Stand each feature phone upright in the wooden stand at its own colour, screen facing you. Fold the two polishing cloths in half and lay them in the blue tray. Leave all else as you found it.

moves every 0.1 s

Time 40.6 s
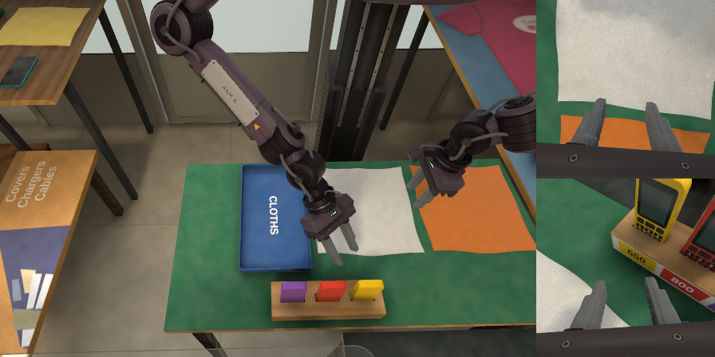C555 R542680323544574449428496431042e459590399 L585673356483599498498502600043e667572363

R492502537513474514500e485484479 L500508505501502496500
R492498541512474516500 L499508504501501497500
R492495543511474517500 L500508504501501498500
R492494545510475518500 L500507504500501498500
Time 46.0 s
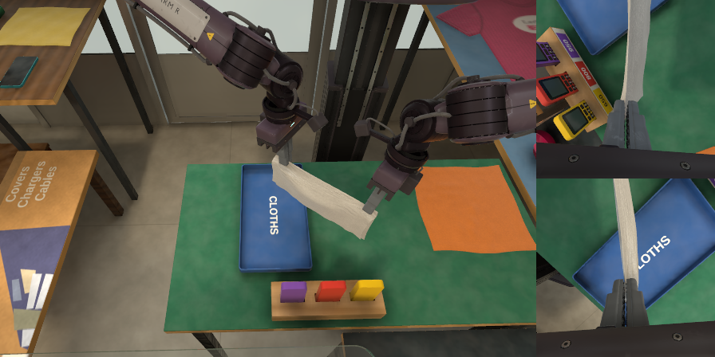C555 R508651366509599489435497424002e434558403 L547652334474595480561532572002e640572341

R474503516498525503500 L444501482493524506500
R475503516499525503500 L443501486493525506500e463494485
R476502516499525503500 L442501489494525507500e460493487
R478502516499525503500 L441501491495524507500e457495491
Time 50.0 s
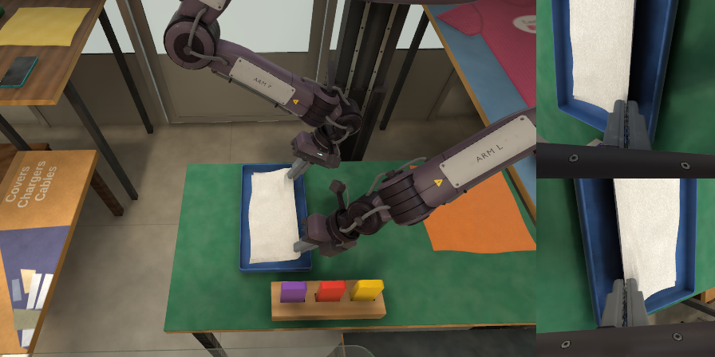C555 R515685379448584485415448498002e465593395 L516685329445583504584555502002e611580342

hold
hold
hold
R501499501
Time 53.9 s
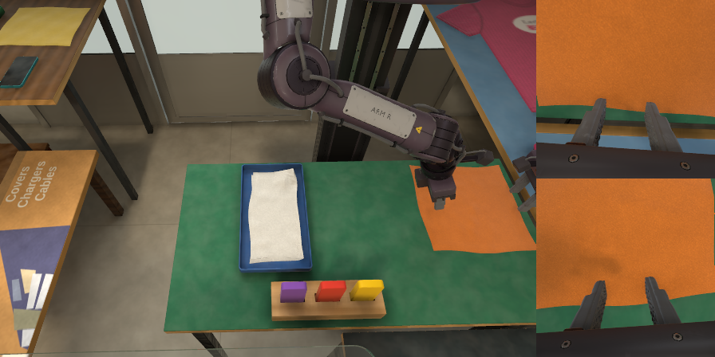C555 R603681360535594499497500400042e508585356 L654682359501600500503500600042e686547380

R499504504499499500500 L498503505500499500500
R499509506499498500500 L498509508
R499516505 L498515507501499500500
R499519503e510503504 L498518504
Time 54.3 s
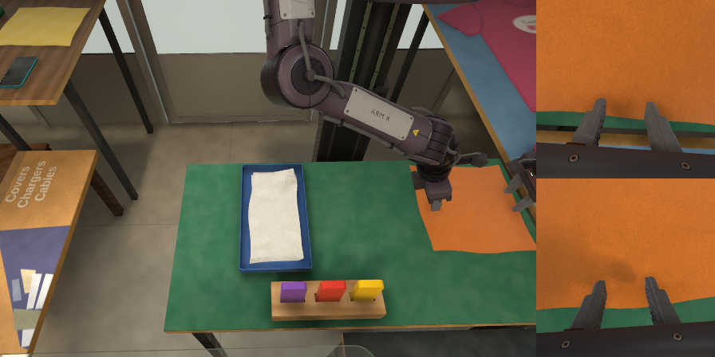C555 R603687361535594499499500400042e510586357 L653687361501600501501499600042e685550379

R499514502 L499514501
R499508500500500500460 L499508501500500500460
R499504501500500500460 L499503500499500500460
R499502501500500500460 L499503501500500500490
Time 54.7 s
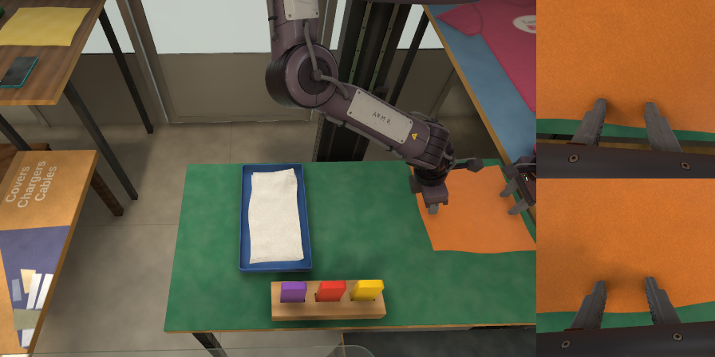C555 R603690361535594500499500400036e512587358 L653691361501600500501500600042e684553378

L499502501500500500490
R499502499500500500490 L499503501500500500490
R499502499500500500493 L500503502501500500490
R499502500500500500495 L500503501501500500490
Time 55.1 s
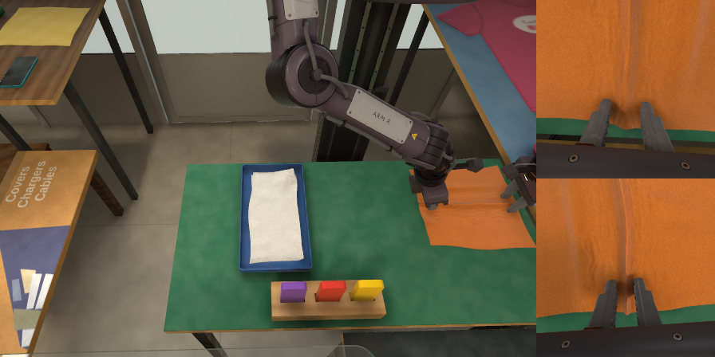C555 R603690361536593500499500400018e512587358 L653691361501600500501500600032e684554378

R498503501500500500491 L500503501500500500490
R498503501499500501491 L500503501500500500490
R498502501499500501495 L500503503501501500490
L500502502501501500490
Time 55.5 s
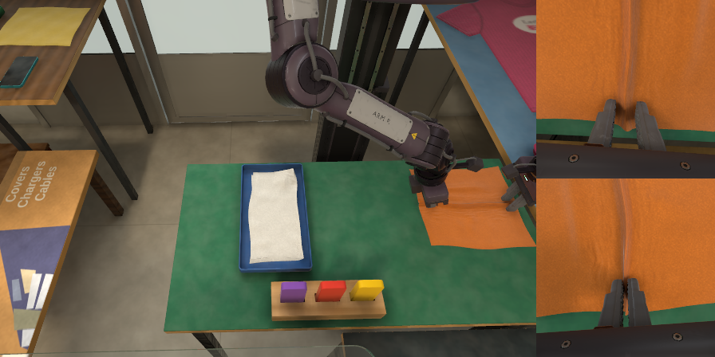C555 R603690361535594499499500400005e512587358 L653691361501600500501500600021e684554377

L500502502500500500490
L500503502500500500490
hold
L500502502501500500494
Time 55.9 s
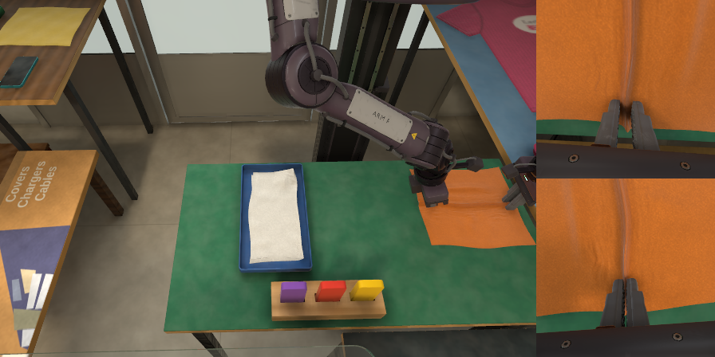C555 R603690361535593499499500400002e512587358 L653691361501600500501500600012e684554378

L500502502501500500494
L500503502500500500494
hold
hold
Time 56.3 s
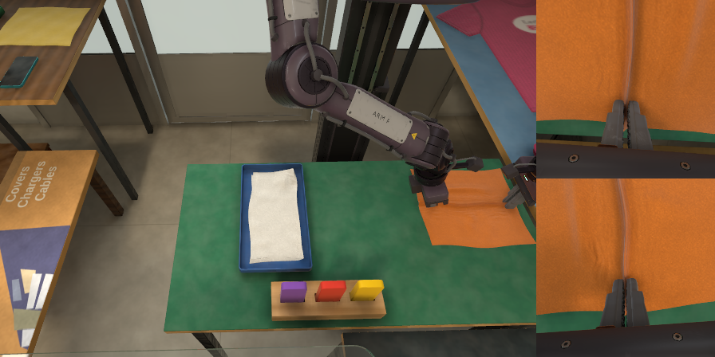C555 R603690361535593499499500400002e512587358 L653691361501600500501500600004e684554378

hold
R499497500 L500497502
R499490500 L501491502
R499477500 L501478500500500500495
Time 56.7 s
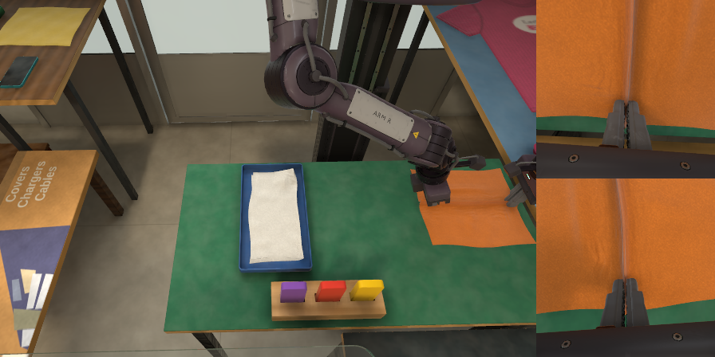C555 R604687361535594499499500400002e511587358 L653688361501600500501500600002e685552378

R498466501 L500466500
R498455501e489488487 L500454501
R497448501e489486485 L500447500
R492446501499502500500e486488488 L495446498499502500500
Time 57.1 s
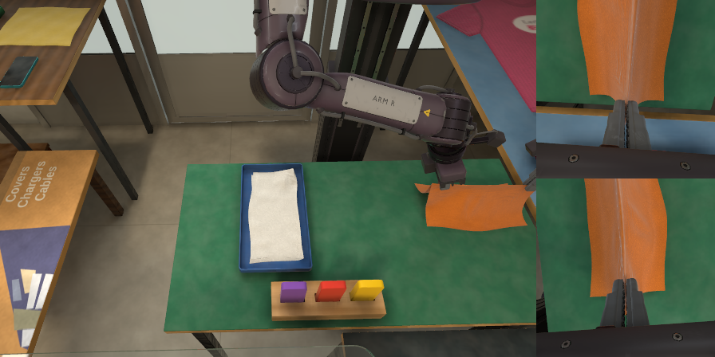C555 R603666361536593499498499400002e505582352 L653667360500600500502500600002e689539386

R483451501498505501500e481491492 L487451493498505500500
R468463503495510501500e472495497 L471462486497510499500
R454476504492514501500e464498502 L456474479495514499500
R448486505491516502500e462499507 L448485475494516500500
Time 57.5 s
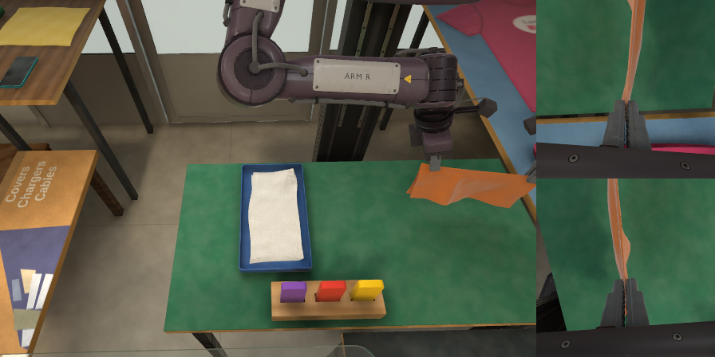C555 R588651362534593484482490402002e492580351 L638653353499600494518506598002e690534389

R448493505491516503500e466499510 L445492475494516501500
R450498505492516504500e469500511 L444497475493516501500
R451501506492517504500e472499510 L444499476493517501500e482529458
R452502507492517504500e475497509 L444500477493517502500e478527457
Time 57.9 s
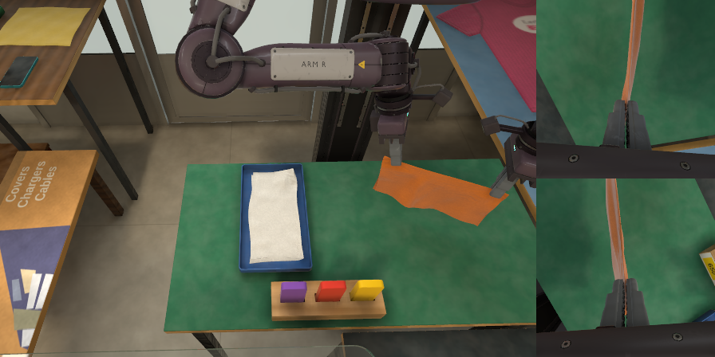C555 R567650364523591466459477412002e478578355 L614651343494599485541516590002e685546374

R452502507493516505500e479496508 L442501478494516502500
R453503508494516505500e481497509 L441501481494516502500
R454503509494517505500 L440501482494516503500
R454503510495517505500 L439501484494516503500
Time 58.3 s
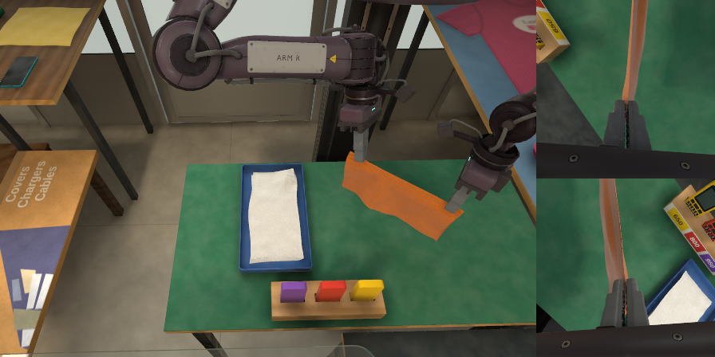C555 R548650366508588453441466427002e470576357 L588652335485597480560525576002e672557357

R455503512496516504500 L438500486494516504500
R457503512497516504500 L438500488495516504500
R458503511497516505500 L438501489495516504500
R458503512498516505500 L437501490495516505500e458512476
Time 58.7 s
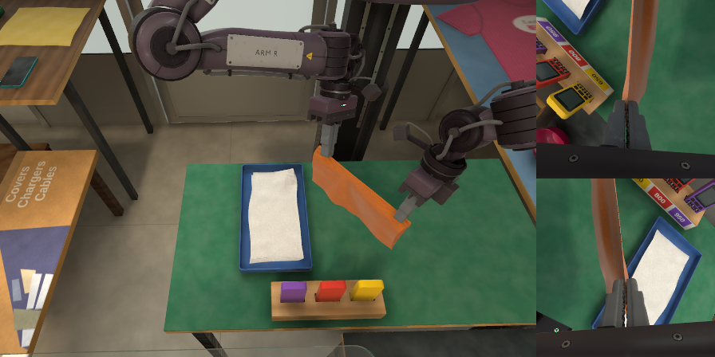C555 R530650370491585449428459444002e462574362 L561652330474594479575534557002e656565346

R459503512498516504500 L437500492495516505500e457509478
R460503511498516504500 L438500493496516505500e457508482
R461503511499516504500 L437500494497515506500e456507486
R462502511499516504500 L437501495497515506500e455505488
